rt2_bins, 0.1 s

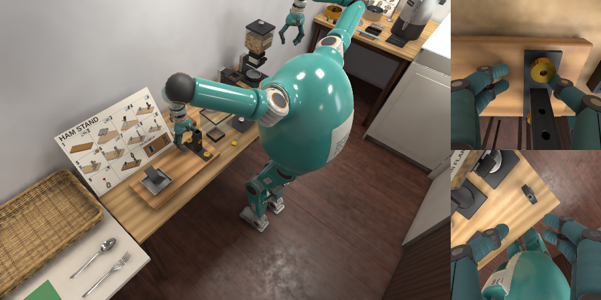R 278 -298 321, 1 1 -100, -63 -77 -2, 44, tips 0 -31 145, 12 30 147, -12 30 147. L 308 380 59, -18 -2 -98, 0 -100 2, 49, tips 0 36 146, 12 -30 147, -12 -30 147. Base. Camera -353 883 1059, 40 -47 -79, -73 -69 4

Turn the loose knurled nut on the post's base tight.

0 128 128 128 128 128 128 167 128 128 128 128 128 128 128 128 128 127 131 129 128 128 128 187 128 127 128 128 128 128 128 128 128 128 128 128
